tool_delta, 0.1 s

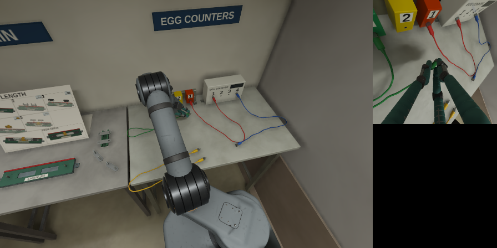R -2 717 663, 52 77 36, 63 -64 44, 17. Base. Camera 809, 0 78 63, 100 0 0

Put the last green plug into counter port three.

R492527519513508489483 B500500500
